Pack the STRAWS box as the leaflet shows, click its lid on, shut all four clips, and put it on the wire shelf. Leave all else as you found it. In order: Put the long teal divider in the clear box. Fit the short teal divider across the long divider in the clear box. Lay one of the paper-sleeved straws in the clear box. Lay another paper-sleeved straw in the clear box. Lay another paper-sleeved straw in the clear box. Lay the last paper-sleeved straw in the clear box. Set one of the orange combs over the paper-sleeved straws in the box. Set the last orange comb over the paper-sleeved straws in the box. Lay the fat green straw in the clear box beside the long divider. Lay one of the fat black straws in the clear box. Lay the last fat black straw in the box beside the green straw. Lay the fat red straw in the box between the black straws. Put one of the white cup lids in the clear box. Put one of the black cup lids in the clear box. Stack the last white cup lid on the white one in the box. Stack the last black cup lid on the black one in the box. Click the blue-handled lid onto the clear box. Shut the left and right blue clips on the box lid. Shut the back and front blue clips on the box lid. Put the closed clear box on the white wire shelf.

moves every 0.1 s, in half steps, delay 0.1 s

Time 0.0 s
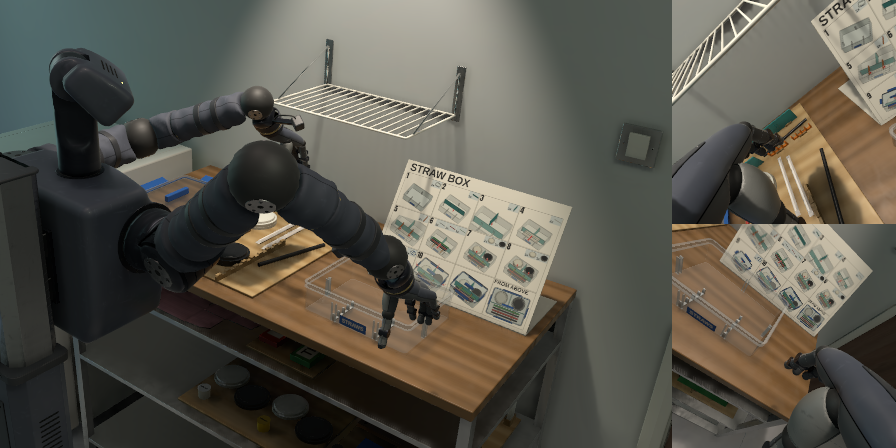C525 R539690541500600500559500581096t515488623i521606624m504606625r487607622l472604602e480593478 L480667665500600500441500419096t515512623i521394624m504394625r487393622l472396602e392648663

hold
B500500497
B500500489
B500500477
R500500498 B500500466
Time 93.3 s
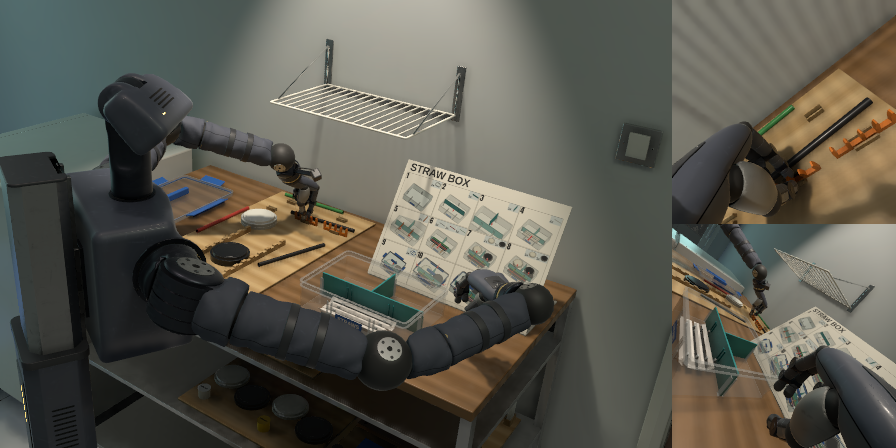C525 R576698577484587547470450581026t515526624i524567625m506567625r490540566l478539559e528677497 L489718724500600500444500417000t515463624i517446625m507456566r490460558l479460553e399648687

L498466498504504496500m500500497l500499499
L500458496509510491500
L501448492515516488500m500499498r499499499l500499499e464490500
L501442486520520486500e458486497
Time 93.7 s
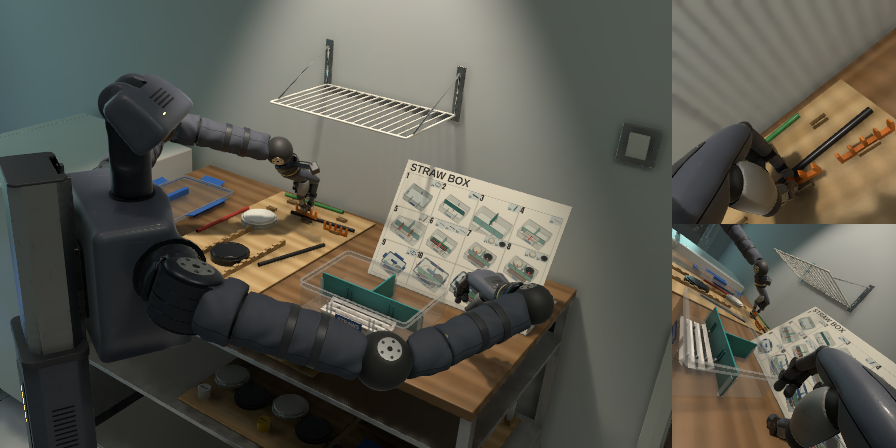C525 R576698577484587547471450581026t515526624i524567625m506567625r490540566l478539559e528677497 L490711724504600505440507420000t515463624i517446625m507456564r490459557l479459552e394647687

L505444474518522486500
L510448461515524490500r500499499l500499499
L521458438508528497500
L531470419502530502500
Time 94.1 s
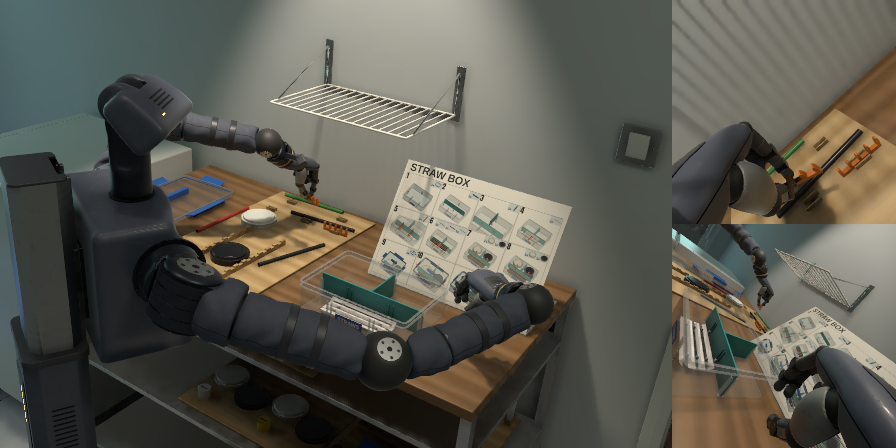C525 R576698577484587547470450581026t515526624i524567625m506567625r490540566l478539559e528677497 L492699717515598516428522434000t515463624i517446625m507455563r490458556l478459551e387645686

L536484409499530506500
L536496405497530508500e528482499
L536500405497528508500e536480498
L536500405499528506500e536484498
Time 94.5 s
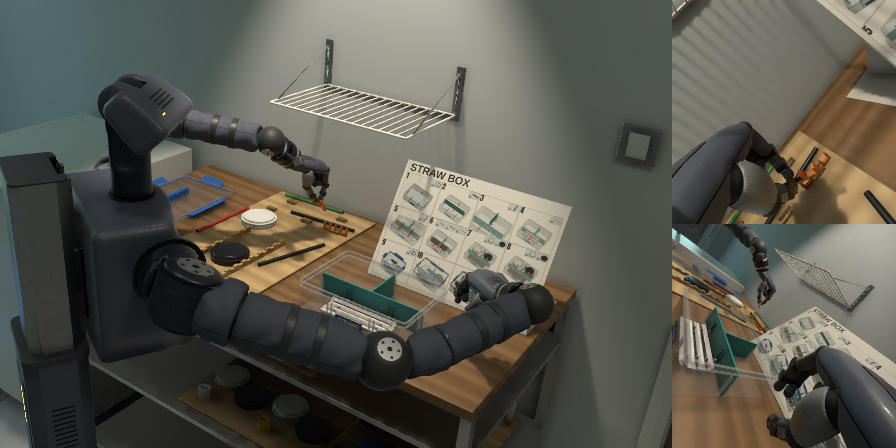C525 R576698577484587547470450581026t515526624i524567625m506567625r490540566l478539559e528677497 L500696694513598512413517454000t515463624i517447625m507455563r490457556l478458550e392642686

L537500403499528506500e543486497
L537500403497528506500e545484495
L537500403497526506500e551482491
L536500405499526506500e555482490
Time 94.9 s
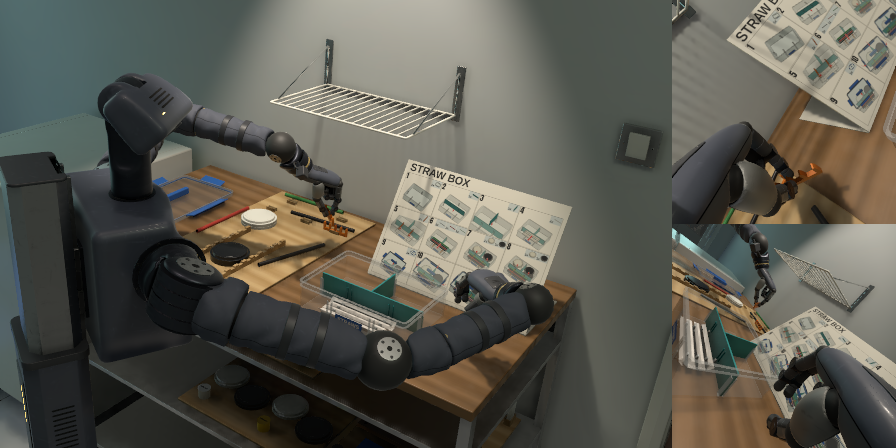C525 R576698577484587547471450582026t515526624i524567625m506567625r490540566l478539559e528677497 L508696673511599509405513473000t515463624i517447625m507455563r490457556l478458550e403638684

L536498405499528506500e558480486
L536500405497528508500
L536500405497528508500
L537500403497528506500
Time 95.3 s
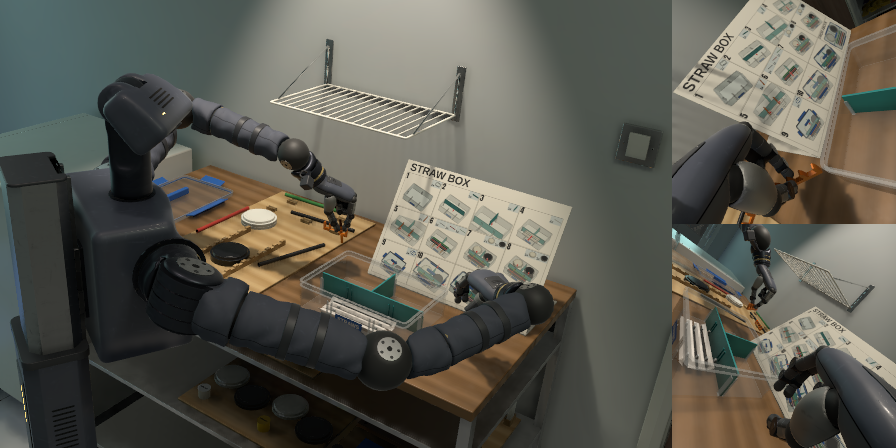C525 R576698577484587547470450582026t515526624i524567625m506567625r490540566l478539559e528677497 L516696651507600506400507493000t515463624i517447625m507455563r490457556l478458550e416635681

L537500403497528506500e567488473
L536498405499526506500e568488469
L536498405499526506500e568492465
L536500405497528506500e566496463
